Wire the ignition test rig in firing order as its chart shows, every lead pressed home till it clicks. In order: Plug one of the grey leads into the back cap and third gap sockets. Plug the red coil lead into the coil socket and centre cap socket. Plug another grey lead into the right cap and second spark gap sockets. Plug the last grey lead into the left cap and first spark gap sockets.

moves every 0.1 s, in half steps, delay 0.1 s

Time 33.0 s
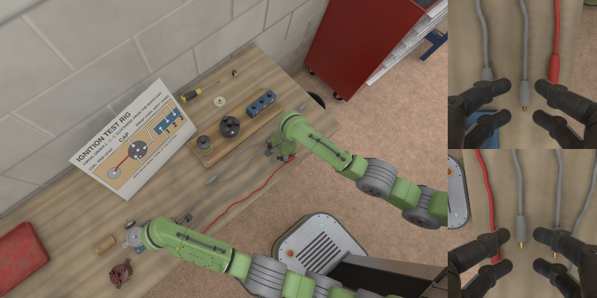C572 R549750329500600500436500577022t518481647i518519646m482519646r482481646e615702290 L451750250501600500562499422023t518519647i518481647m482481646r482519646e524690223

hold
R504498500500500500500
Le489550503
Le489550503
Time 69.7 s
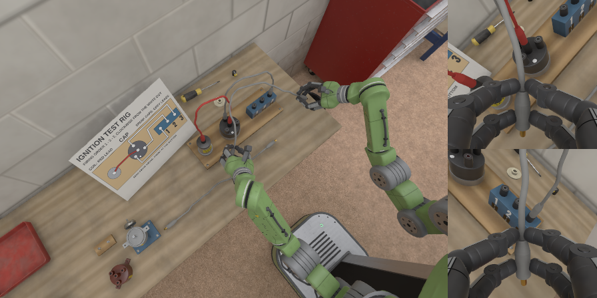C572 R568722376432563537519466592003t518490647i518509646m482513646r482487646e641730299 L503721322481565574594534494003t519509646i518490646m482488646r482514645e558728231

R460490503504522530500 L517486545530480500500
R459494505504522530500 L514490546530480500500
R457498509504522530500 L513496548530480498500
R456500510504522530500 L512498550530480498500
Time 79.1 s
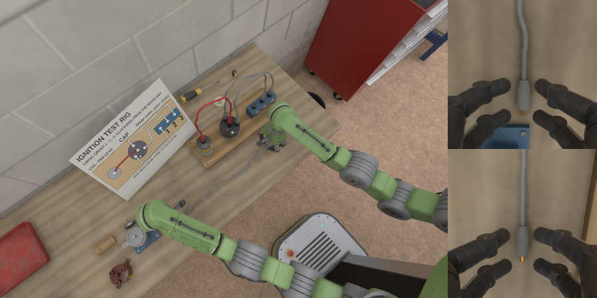C572 R542756342500600500435500576023t518481646i518519646m482519646r482481646e606709299 L444756263500600500562500421023t519519646i518481646m482481646r482519647e514707232

hold
R503498499
hold
R503504499 L504504497
R503516499500502500500 L502514496
R504528502500504500500 L501526494
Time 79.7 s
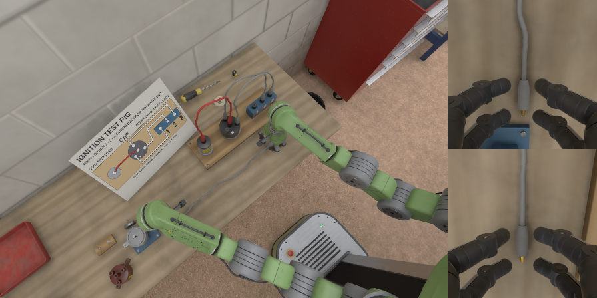C572 R542757342500600500435500576023t518481646i518519646m482519646r482481646e606710299 L444757262500600500562500421023t519519646i518481646m482481646r482519647e514708232

R504534502499504502500 L501534494499498502500
R503532499 L500534496
R503526499 L501526498
R503520499 L503518499
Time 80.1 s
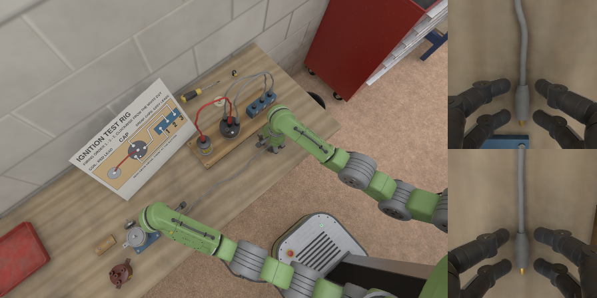C572 R542764342499600500437500577023t518481646i518519646m482519646r482481646e607714299 L443764262500600500563500422023t519519646i518481646m482481646r482519647e514712232

R504514497500500500500 L505514498
R504508497 L505508498
R503502499
hold
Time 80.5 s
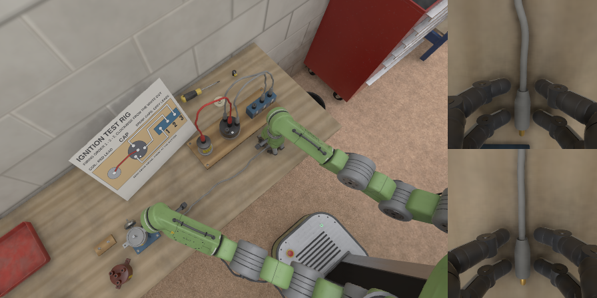C572 R542767342499600500437500577023t518481646i518519646m482519646r482481646e607716299 L443767262500600500563500422023t519519646i518481646m482481646r482519646e514714231

hold
Rt500504500i500496500m500496500r500504500 Lt500496500i500504500m500505500r500495500
hold
Rt500504500i500496500m500496500r500504500 Lt500496500
Rt500504500i500496500m500496500r500504500 Lt500496500i500504500m500505500r500495500
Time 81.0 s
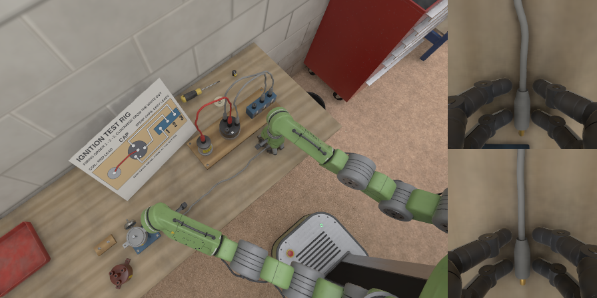C572 R542767342499600500437500577016t518484646i518516646m482516646r482483646e607716299 L443767262500600500563500422017t519516646i518483646m482484647r482516647e514714231

Rt500504500i500496500m500496500r500504500 Lt500496500i500504500m500501500r500499500
Rt500504500i500496500m500501500r500499500 Lt500496500i500504500m500500499r500500499
Rt500504500i500495500m500501500r500499500 Lt500496500i500504500m500500499r500500499
Rt500504501 Lt500496500i500504500
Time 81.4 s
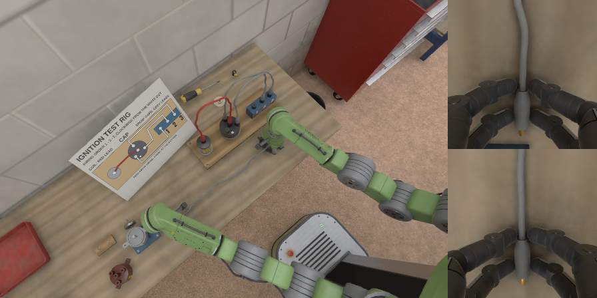C572 R542767342499600500437500577008t518488646i518512646m482515647r482484647e607716299 L443767261499600500563500422008t519511646i518487646m482484646r482516646e514714231

R503500499t500499500i500495500 Lt500496500i500504500m500499500r500501500
Rt500506497i500490496m500490496r500510496 Lt499500500i500502500
Rt500518490i500474485m500473487r500527487 Lt500489495i500516493m500516494r500484494
Rt500529483i500462474m500460476r500540476 Lt500478488i500532482m500532484r500468484
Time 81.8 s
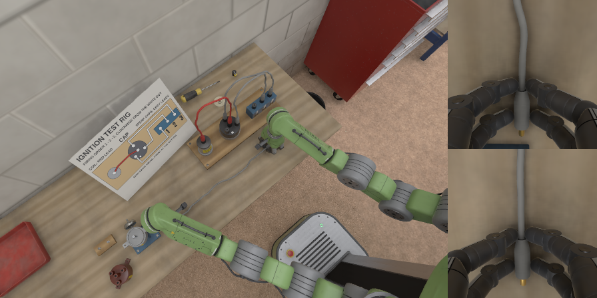C572 R542767342499600500437500577004t518489646i518509647m482514646r482485646e607716299 L443767262500600500563500422006t518510647i518488647m482483646r482516646e514714231

Ri500462474 Lt500470480i500541470m500541473r500459473
Rt500522488i500470482m500470484r500530484 Lt500470481i500540471m500539474r500461474
hold
hold
R506474497501506507500e510504499 L506474497505496498500e499498502
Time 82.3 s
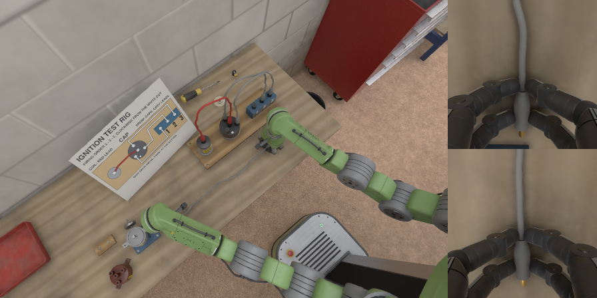C572 R542767342499600500437500577003t518490646i518509646m482513646r482487646e607716299 L443767261500600500562500422003t519509646i518490646m482487645r482513645e514714231

R510446494502512517500e510506499 L509446491511494497500e498486487
R515420490503518524500t500524487i500468480m500468482r500532482 L512418486515492497500
R517406489503520529500t500526485i500465477m500464479r500536479 L517402489518490496500
R515410492503522529500t500529483i500461473m500461475r500539475 L527402501522488493500
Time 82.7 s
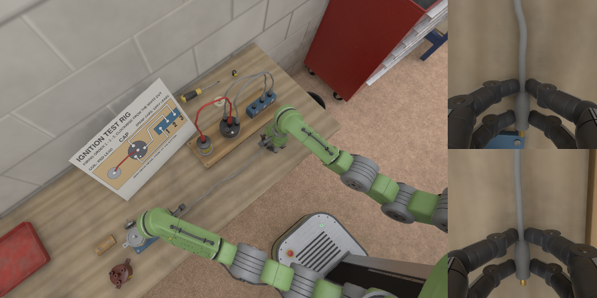C572 R543755340486599502446490583003t518490646i518509646m482513646r482487646e614716296 L445755260502600508566505425003t519509646i518490646m482487645r482513645e515708227

R512422499503522529500t500530481i500460471m500460473r500540473 L533410518525486491500
R505438507502522530500 L540430535528484490500
R501450514502522530500t500528483i500463474m500462476r500537476 L544446549531484489500
R501458519505522530500t500522488i500470482m500470484r500530484 L547454557531484489500
